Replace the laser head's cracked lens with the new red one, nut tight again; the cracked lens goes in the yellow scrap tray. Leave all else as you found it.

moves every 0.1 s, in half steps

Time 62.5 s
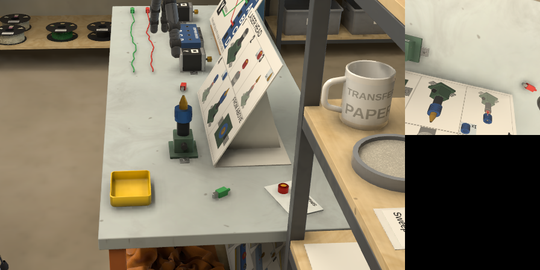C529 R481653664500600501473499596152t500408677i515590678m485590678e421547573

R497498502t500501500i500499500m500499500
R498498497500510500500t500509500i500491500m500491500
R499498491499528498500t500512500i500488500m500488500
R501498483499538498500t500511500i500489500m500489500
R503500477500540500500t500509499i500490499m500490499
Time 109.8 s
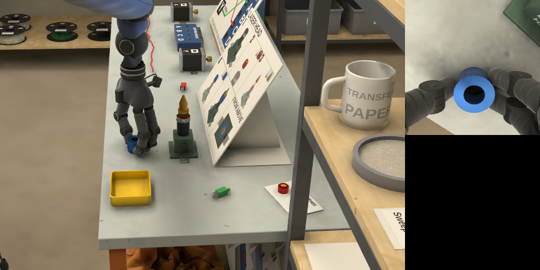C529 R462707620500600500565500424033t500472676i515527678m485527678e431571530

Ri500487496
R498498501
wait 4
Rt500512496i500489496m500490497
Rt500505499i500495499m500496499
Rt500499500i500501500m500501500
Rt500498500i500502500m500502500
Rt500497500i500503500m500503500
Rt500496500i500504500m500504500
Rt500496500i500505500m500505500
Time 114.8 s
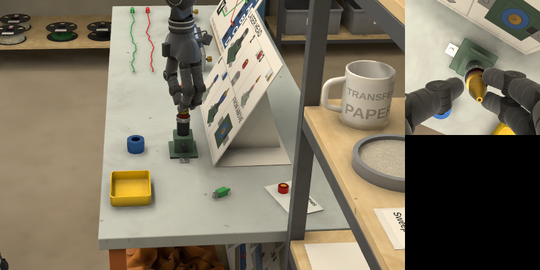C529 R491678621502600497553497415018t500479676i515520678m485520678e434553540

Rt500504500i500495500m500495500
Rt500505500i500495500m500495500
Rt500505500i500495500m500495500
Rt500502499i500499499m500499499
Rt500505497i500496498m500496498
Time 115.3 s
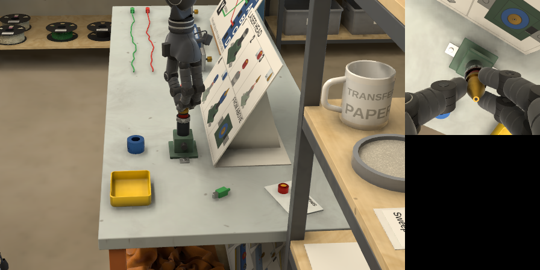C529 R491678621502600497553497415010t500483677i515516679m485516679e434553540

Rt500508496i500493497m500493497
Rt500509496
R497488502m500492497
R495478503500502500500
R490470511500504500500e498484504
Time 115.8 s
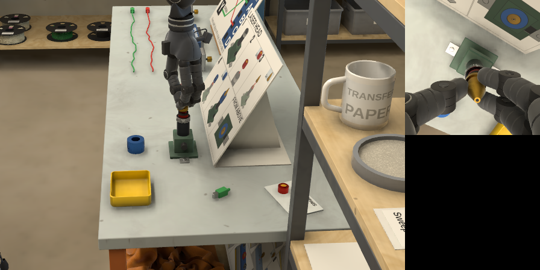C529 R491677621501600497552497415008t500484676i515515678m485516678e434552539

R483470522500506500500
R473484540500506500500
R461510554500506500500
R455534565500506500500
R453550566500506500500
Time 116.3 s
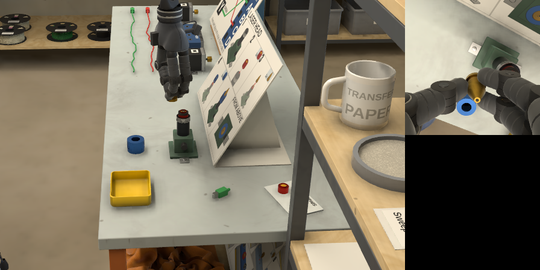C529 R483677633502600497547497412008t500484676i515515678m485516678e437551546

R455562560500508500500e532530541
R458570554502508499500e530538538
R466574544502506499500e528544534
R476574531502506499500e524548528
R485562518500506500500e518544517
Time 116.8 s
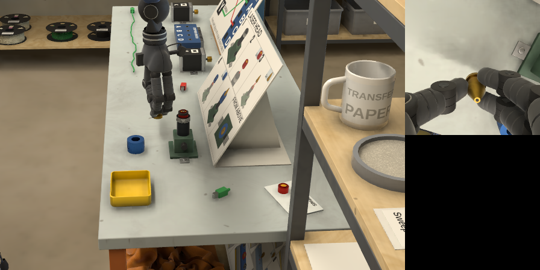C529 R474697646502600497541496409008t500484676i515515678m485516678e446561557

R491548508503504501500e509534506
R495530503502502499500e503524498
R496518500e503516501
R498508501e501510497
hold
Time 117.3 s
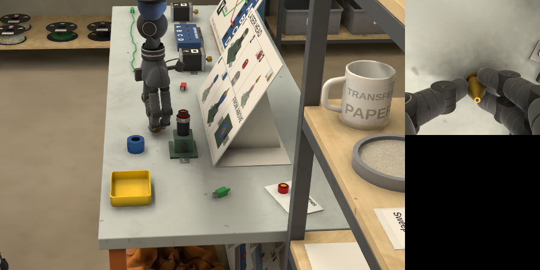C529 R473706647501600497539497408008t500484676i515515678m485516678e448566559

hold
R497496502
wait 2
R498500501
R498504501
R498496501
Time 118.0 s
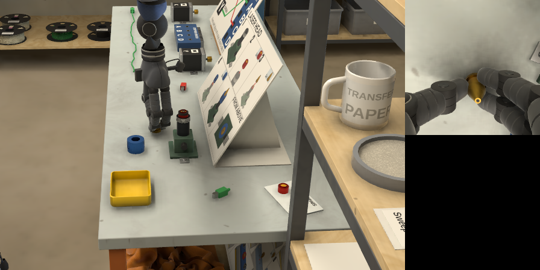C529 R473706647502600497539497408008t500485675i515515678m485516678e448567559

hold
hold
hold
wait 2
Rt500506498m500493498
Rt500503499i500498499m500497499
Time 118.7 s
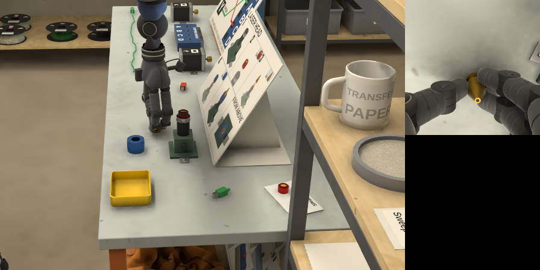C529 R473706647502600497539497408008t500484676i515515678m485516678e448566559

Rt500499500i500501500m500501500
Rt500498500i500502500m500502500
Rt500497500i500503500m500503500
Rt500496500i500504500m500504500
Rt500495500i500506500m500505500
hold
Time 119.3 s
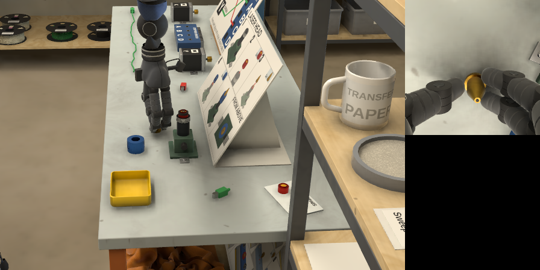C529 R473706647502600497539497408020t500479676i515520678m485521678e448566559

Rt500497501m500502500
hold
hold
Rt500499500
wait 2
R497482502t500498500i500502500m500502500
R497462499500502500500
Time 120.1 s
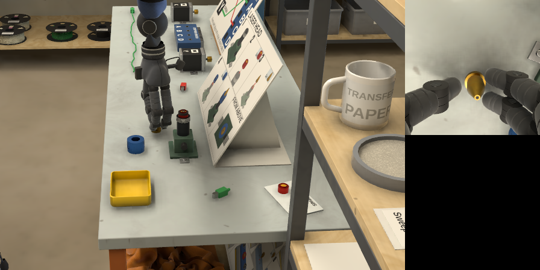C529 R473704647502600497539497408025t500475677i515523678m485523678e447566559

R500442496500504500500
R505428490500506500500
R514420477500506500500
R524418467498506501500e475460466
R531424455498506501500e472462466
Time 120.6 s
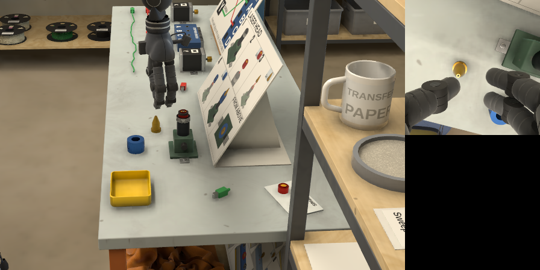C529 R477684640502600498534497406028t500474677i515524678m485524678e442556551

R538432447498506501500e471472459
R543444439498508501500e472486458
R545458435498508501500e475490463
R540480443500506500500e482498474
R531500455499506498500
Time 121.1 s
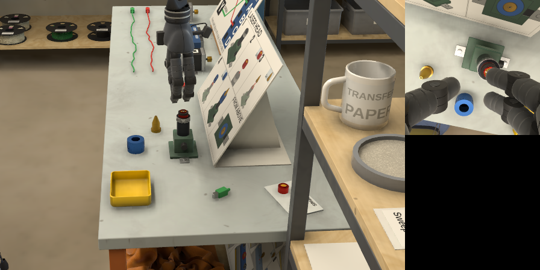C529 R489674624501600498528498404028t500474677i515524678m485524678e434551541

R518514472497506499500
R507520489497506499500
R501514497
hold
hold
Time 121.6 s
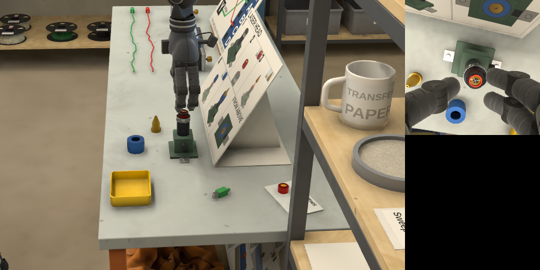C529 R491678621501600497525497403028t500474677i515524678m485524678e434554540

R497496502
R497498502
R499512503
R499524503
R499526503
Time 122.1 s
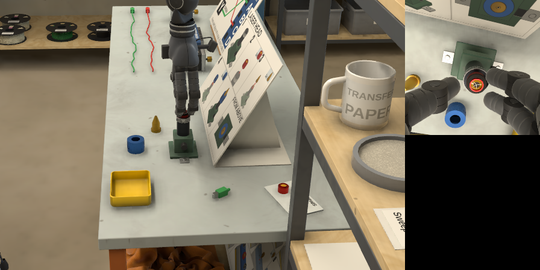C529 R492681621501600497525497403028t500474677i515524678m485524678e435555540

R497518502
R496508500
hold
hold
hold
Rt500505500i500495500m500495500
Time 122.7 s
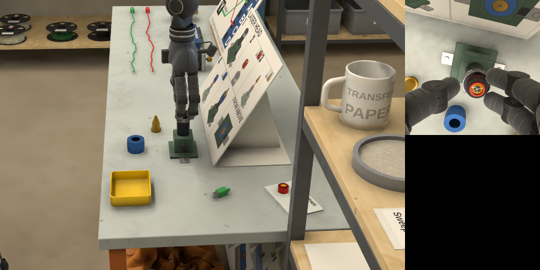C529 R491684621501600497525497403028t500474677i515524678m485524678e435557540

hold
R497498502t500505500m500495500
Rt500505500i500495500m500494500
Rt500505500i500499500
Rt500505500i500500499m500499500
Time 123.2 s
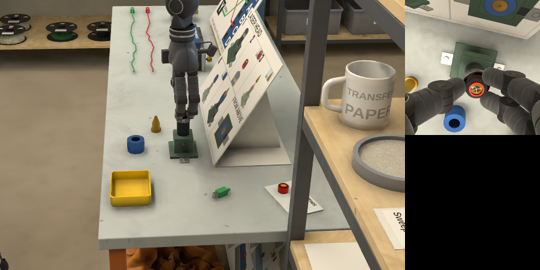C529 R491684621501600497525496403016t500481677i515520678m485520679e435557540

Rt500501499i500498499m500497498
Rt500504498i500495499m500494498
Rt500506497i500491498m500491497
Rt500508497m500490497
R498496504
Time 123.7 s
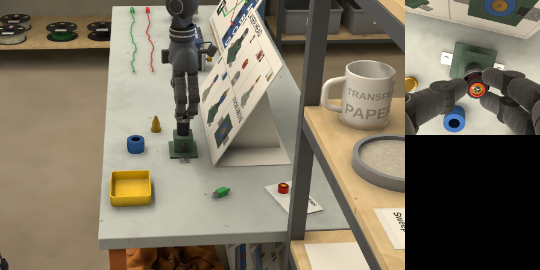C529 R491684621501600496525496403014t500483676i515520678m485520678e435557541

R498492504
R498486504i500492497
R497478502502502499500
R490470492502504499500
R480464470500504500500
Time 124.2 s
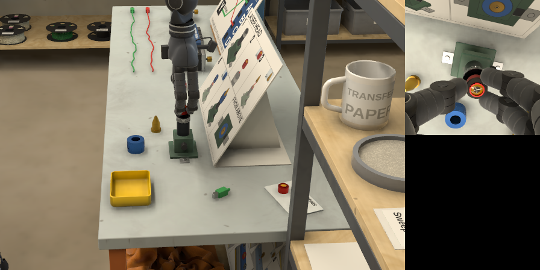C529 R491680620501600497523497403013t500483676i515518678m485519678e434555538

R469466449500504500500
R455480426500506500500e450506432
R448498415499506503500e443516425
R449510412498504501500e438524425
R450520413498506501500e436532426
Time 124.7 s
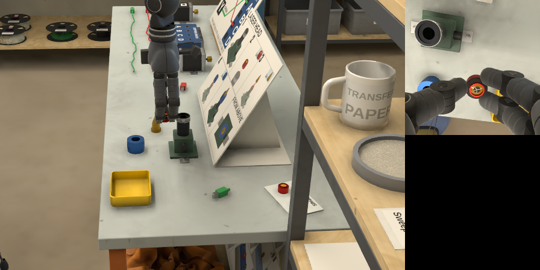C529 R479677600501600497519497402013t500483676i515518678m485519678e419558519

R450526413498506501500e435540427
R452532417500504500500e434544434
R451542420500506500500e432546438
R456550428498506501500
R465554442498506501500
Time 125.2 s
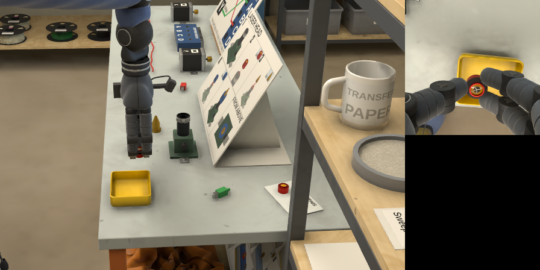C529 R467688577501600498513497401013t500483676i515518677m485519678e400569501

R476552461
R486542481499504498500e486532488
R491526494499506498500e494526494
R495508499i500495499e495514496
R498498501500500500500
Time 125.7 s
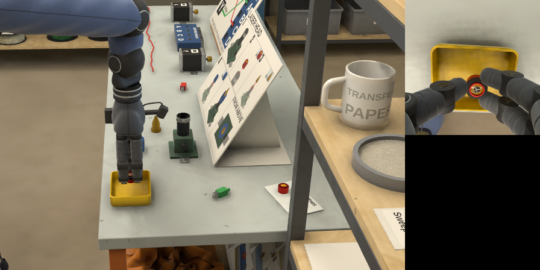C529 R463699571501600497509497400012t500483676i515518677m485519678e396576498

hold
hold
R497500502
R495504503
R493506504
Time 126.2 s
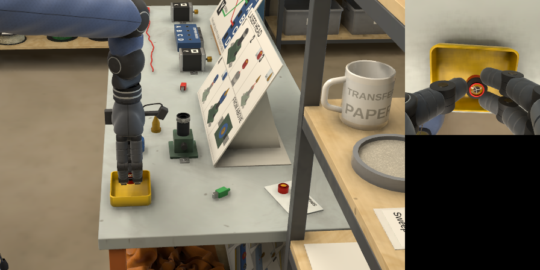C529 R463699571500600497509497400013t500483676i515518678m485519678e396576498

R493506504
R495508503
R498508501
R498508501
R498508501
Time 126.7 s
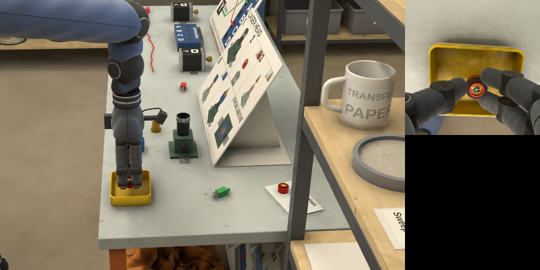C529 R463703571500600497509497400013t500483676i515518678m485519678e397577498

R497506502
R497506502
R497508502
R498508501
R498508501
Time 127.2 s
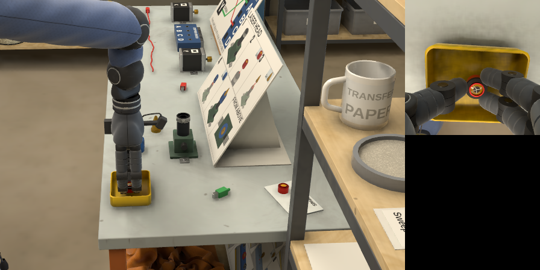C529 R463706571500600497509497400013t500483676i515518678m485519678e398577499

R497508502
R497508502
R498496501
hold
hold
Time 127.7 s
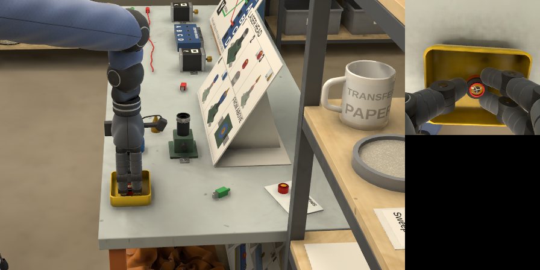C529 R463707571500600497509497400013t500483676i515518678m485519678e398578499

hold
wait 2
Rt500505498i500495498m500494498
Rt500502499i500498499m500498499
Rt500499500i500501500m500501500
Rt500498500i500503500m500502500
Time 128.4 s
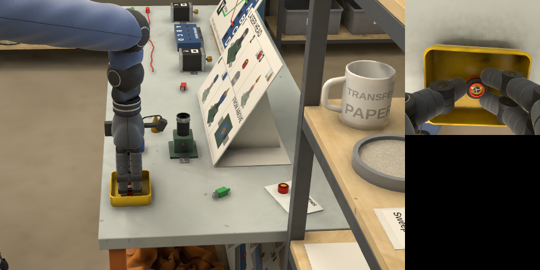C529 R463707571500600497509497400014t500482676i515519678m485519678e398578499

Rt500497500i500504500m500503500
Rt500496500i500504500m500504500
hold
Rt500497500i500501500m500502500
hold
Rt500498500
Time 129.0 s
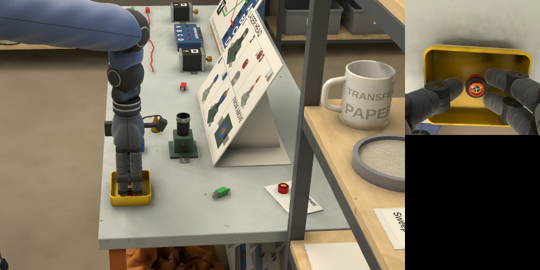C529 R463707571500600497509497400024t500477676i515523678m485524679e398578499

hold
hold
R497478502t500496501i500501500m500501500
R498460501
R510448497500506500500t500498501
R526442489500512500500
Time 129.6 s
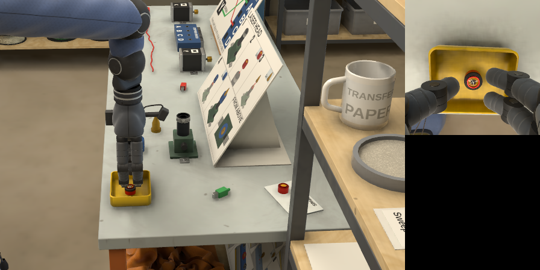C529 R464698570501600497506497400028t500474677i515524678m485525679e396577498

R553442484500514500500
R575452478498516501500e530474522
R590462478498516501500
R596470481500514500500
R594480485499514498500
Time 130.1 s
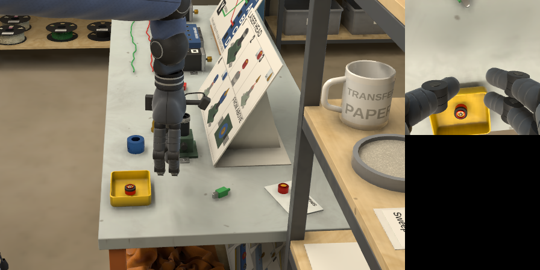C529 R488688564499600498492498400028t500474677i515524678m485525679e404571504

R597482490499516498500e558482549
R597486497499516498500e567482560
R598492504499514498500e566488563
R598498508499514498500
R600500514498516497500
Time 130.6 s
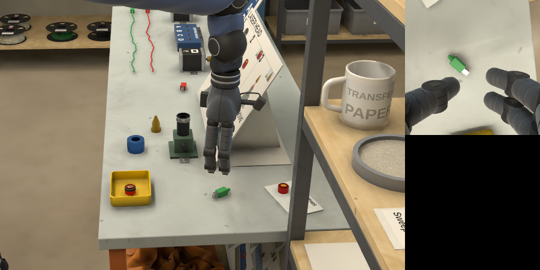C529 R516686564498600498477498403028t500474677i515524678m485525679e421567520

R597506521498516497500
R595512526499514498500
R594520532499514498500
R587526536498514497500e569526603
R575536534498514497500
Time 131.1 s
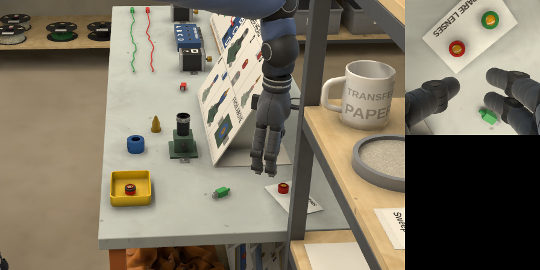C529 R542692571498600498464497407028t500474677i515524678m485525679e441570545

R558540530498516497500
R535540519498516497500
R515532510501514497500
R502518503501508497500
hold
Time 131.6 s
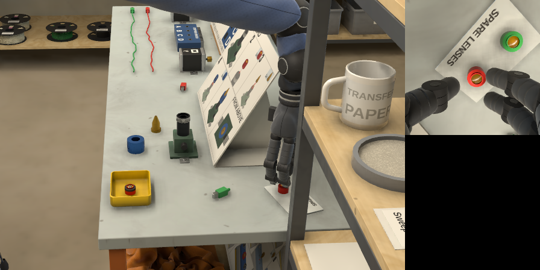C529 R550700574498600498453497412028t500474677i515524678m485525679e448578558

hold
hold
hold
R497502499
R501504497
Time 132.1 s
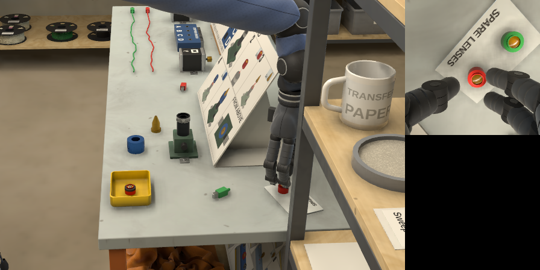C529 R550701574499600498454497411028t500474677i515524678m485525679e448579557

R501506497
R498506501
R497506502
R497506502
R497506502
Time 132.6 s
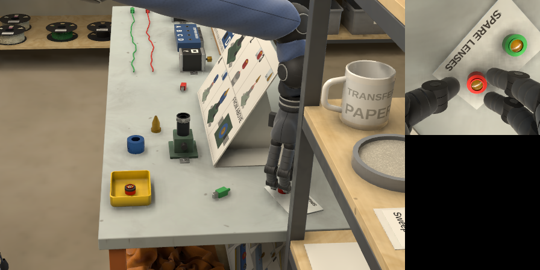C529 R551704574499600498454497411028t500474677i515524678m485525679e449580558

R497508502
R496508500
R496508500
R497508502
R496496500
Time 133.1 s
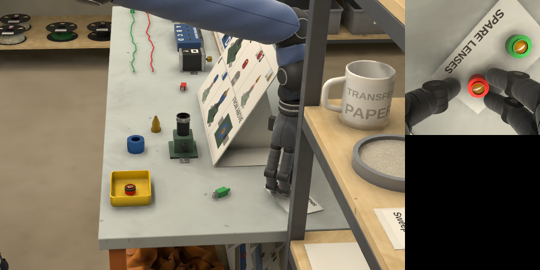C529 R551706574499600498454498411027t500475677i515524678m485525679e449582559

R496494500t500499500
hold
hold
hold
hold
Rt500505500i500494500m500494500
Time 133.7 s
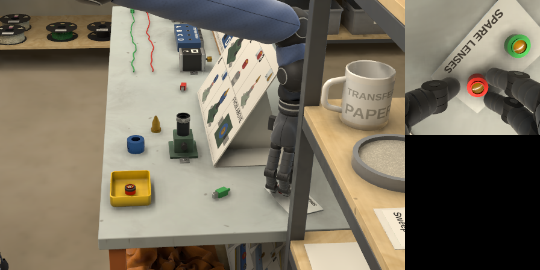C529 R551706574499600498454497411028t500474676i515524678m485525679e449582559

hold
Rm500494500
Rt500505500i500494499m500494499
Rt500505500i500494499m500494499
Rt500499500i500498500m500498500
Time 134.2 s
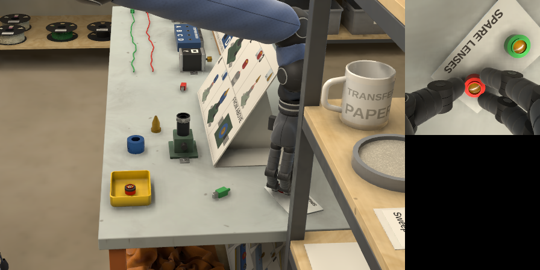C529 R551706574499600498454497411015t500480677i515517678m485517678e449582559

Rt500503498i500498499m500498499
Rt500506497i500496498m500495498
R497494502t500510496i500494497m500494497
R497486502t500509497i500494498
R493474500
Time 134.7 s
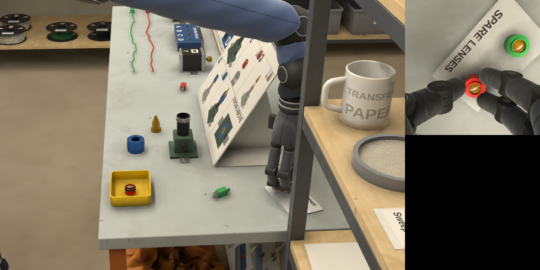C529 R551704574499600498454497411013t500481676i515517678m485516678e449581558

R479460492500496500500
R461450482500494500500
R438448472500494500500
R421450466500496500500
R411454465498496501500
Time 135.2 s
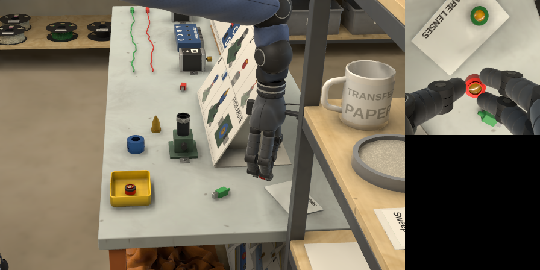C529 R536692567500600497458497409013t500481676i515517678m485516677e438572540

R409458469499494503500
R406462473501494502500
R405464478501494502500e439486430
R401462487499494503500
R401462502499494503500
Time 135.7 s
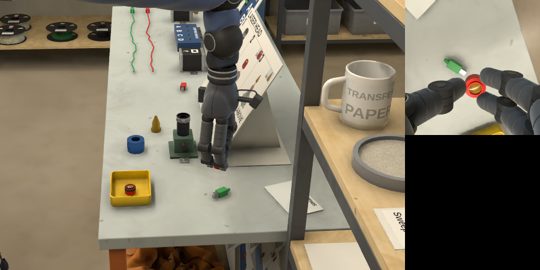C529 R510682562501600497463497407013t500481676i515517678m485516677e419567517

R405464518499494503500
R412466537500494504500
R424470560500494504500i500493498m500495499
R441474580501494502500e503488505
R459480595501494502500e526478527
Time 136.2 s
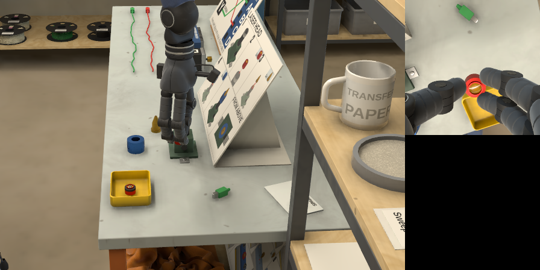C529 R490675576501600497468497405013t500481676i515517678m485516678e410566509

R475486602e542462547
R489490605499496503500e551460558
R496494605501494502500e557478563
R503500606501494502500e557488563
R508506603501494502500e558492568
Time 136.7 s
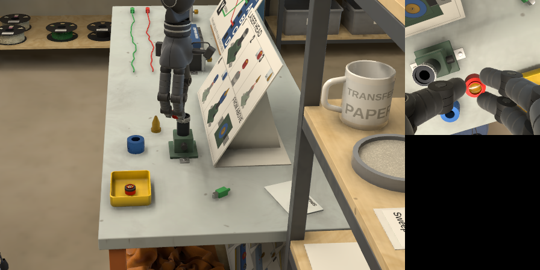C529 R489674605499600496473496404013t500481676i515517678m485516678e424558525

R511514592503494501500e551498565
R510518578502494499500
R506520552502494499500
R503520528502494499500
R499512510
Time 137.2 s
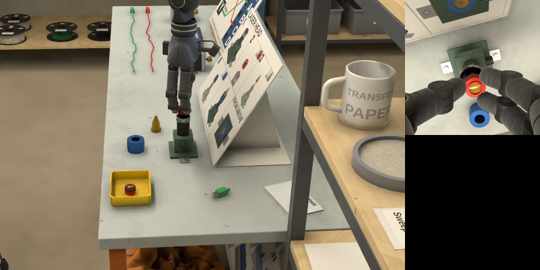C529 R491680620499600497478497402013t500481676i515517678m485516678e434558539

hold
hold
R499502503
R499508503
hold
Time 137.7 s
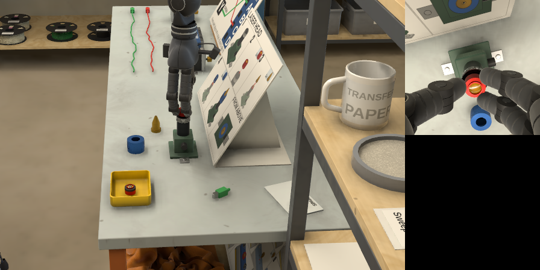C529 R492682620500600497478497402013t500481676i515517678m485516678e435559539

hold
hold
hold
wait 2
Rt500507498i500492497
R497500502
